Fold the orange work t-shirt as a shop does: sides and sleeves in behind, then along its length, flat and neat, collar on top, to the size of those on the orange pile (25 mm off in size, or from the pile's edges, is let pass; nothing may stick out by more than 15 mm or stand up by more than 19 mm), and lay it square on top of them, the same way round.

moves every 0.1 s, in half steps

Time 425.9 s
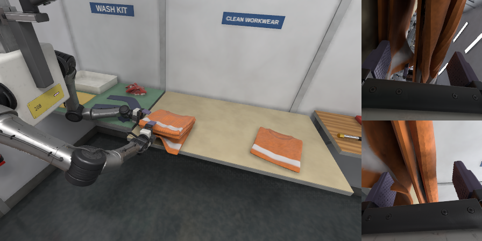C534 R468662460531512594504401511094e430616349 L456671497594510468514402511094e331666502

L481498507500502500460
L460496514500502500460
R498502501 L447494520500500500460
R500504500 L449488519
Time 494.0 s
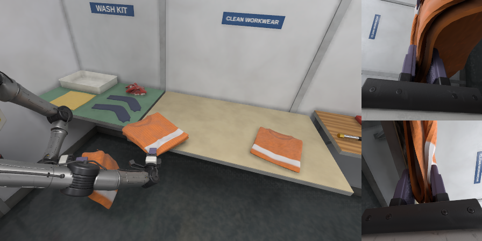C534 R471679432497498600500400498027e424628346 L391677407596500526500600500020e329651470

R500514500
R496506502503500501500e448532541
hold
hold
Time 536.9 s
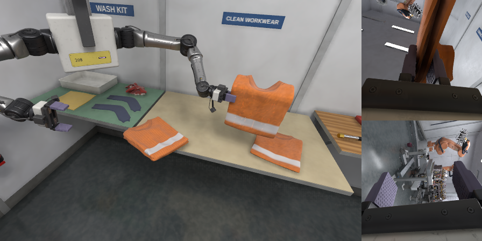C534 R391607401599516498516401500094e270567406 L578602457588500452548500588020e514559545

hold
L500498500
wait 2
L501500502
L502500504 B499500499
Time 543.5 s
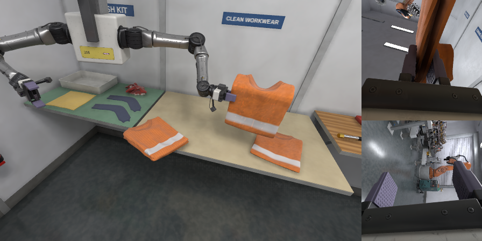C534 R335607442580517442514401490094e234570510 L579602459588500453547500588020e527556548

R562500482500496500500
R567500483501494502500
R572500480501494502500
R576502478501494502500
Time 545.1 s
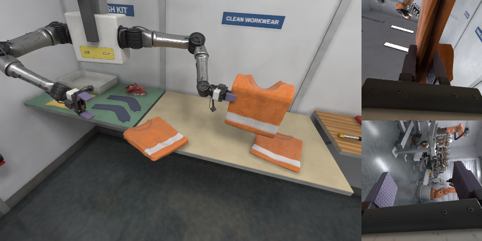C534 R407608422589522459520402491094e294565461 L579602459588500453547500588020e527556548

R584502477500494500500
R582500478500494500500
R579500479501494502500
R574500479501496502500
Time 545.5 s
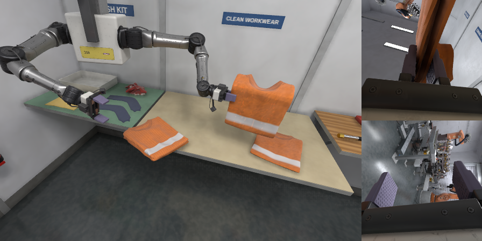C534 R425608418590522464521403492094e311569459 L579602459588500453547500588020e527556548

R570500481501496502500
R569502482501494502500
R564502482
R558502482500496500500
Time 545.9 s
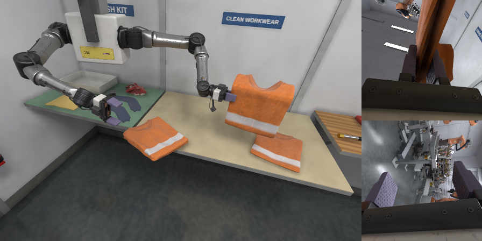C534 R441608414591523467522403492094e326575461 L579602459588500453547500588020e527556548

R554500484500496500500
R550502484501496502500
R544502486e562518520
R537502490500498500500e554508517
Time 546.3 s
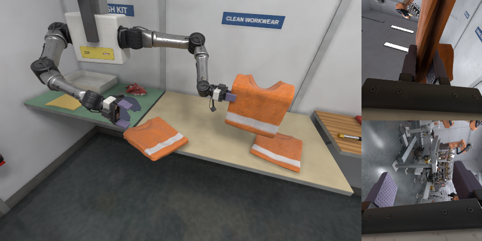C534 R452608411592524470523403493094e340583465 L579602459588500453547500588020e527556548

R523500494e534508513
hold
hold
hold
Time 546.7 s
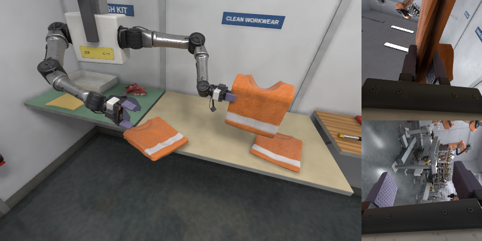C534 R455609410593524471523403493094e344584467 L579602459588500453547500588020e527556548

hold
hold
hold
R500498500e497498495 L500498500e500506504
Re495498494 Le500512509
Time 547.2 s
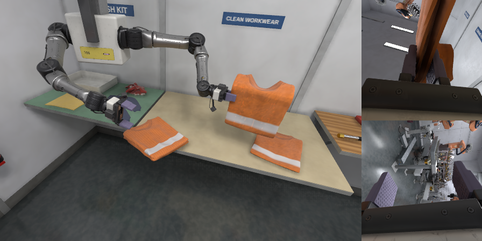C534 R455608410593524471523403493094e344583467 L579602459588500453547500588020e527557548

hold
Re497500495 Le500514509
Re494500492 Le499520512
Re494500492 Le500522513
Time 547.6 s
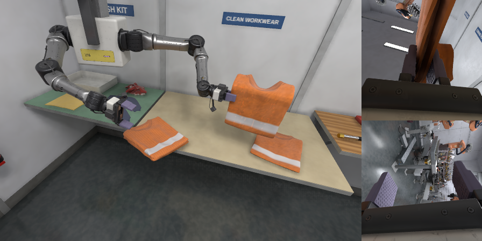C534 R455608410593524471523403493094e343583465 L579602459588501453547500588020e527560550

Re494500492 Le500520513
Re494500492 Le500522513
Re494500492 Le498526514
R500498500e496500491 Le498528514
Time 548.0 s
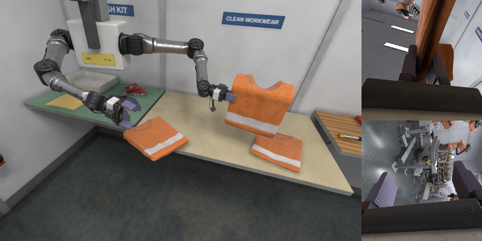C534 R455608410592524471523403493094e342583464 L579602459588501453547500588020e527565553

Re496500491 Le498530514
Re496500491 Le498532514
Re497500493 Le498534514
Re497502495 Le498536514
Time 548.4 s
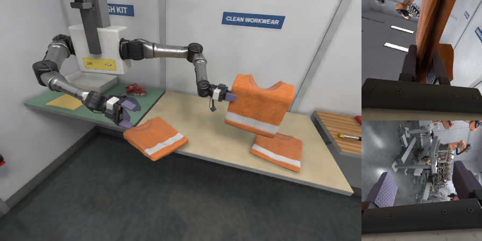C534 R455608410592524470523403493094e341584462 L579602459588501453547500588020e526572556

Re497502495 Le499532512
Re497502495 Le499536512
R500498500e497504495 L500498500e499542512
Re497504497 Le499544512
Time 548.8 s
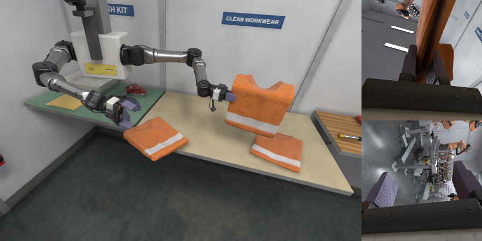C534 R455608410592524471523403493094e340584461 L579602459588501453547500588020e526580559

Re499504498 Le500540509
Re499506498 Le499538507
Re500508500 Le499538507
Re500508500 Le500538504
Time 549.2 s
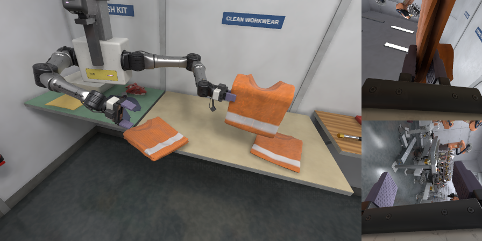C534 R455608410593524471523403493094e340585460 L579602459588501453547500588020e526589561

Re501510502 Le500540504
Re501510502 Le500542504
Re501512502 Le499542503
Re501512502 Le500538500
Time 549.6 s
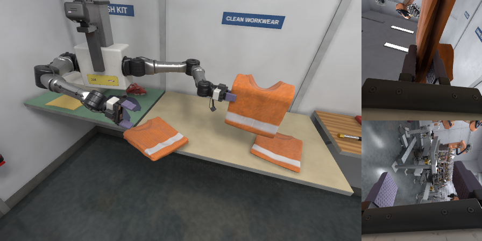C534 R455608410592524471523403493094e340588461 L579602459588501453547500588020e525598562

Re502510504 Le500534500
Re502514504 Le500538500
Re503516505 Le499542498
Re503516505 Le501542497
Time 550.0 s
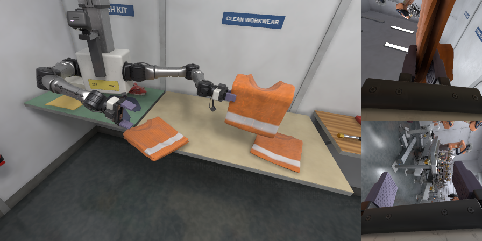C534 R455608410593524471523403493094e340590462 L579602459588501453547500588020e525606562

Re503516505 Le500542496
Re503516505 Le502540495
Re503518505 Le502538495
Re503518507 Le501538493
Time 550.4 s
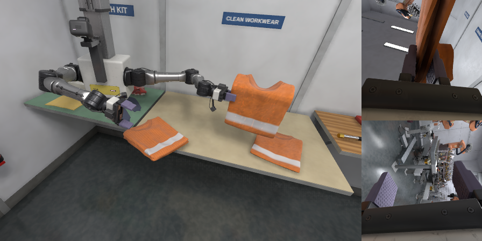C534 R455608410592524470523403493094e340594463 L579602459588501453547500588020e526615561

Re503520507 Le501540493
Re505522506 Le502542490
R500502500e505522506 Le502542490
Re506520508 Le501538488
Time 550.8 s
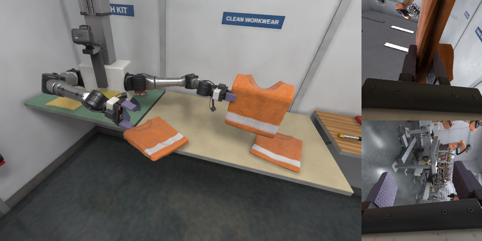C534 R455608410592524471523403493094e341599465 L579602459588501453547500588020e526624559

Re505518506 Le502532490
Re504516505 Le502528490
Re504514505 Le500524491
Re504516505 Le501524493
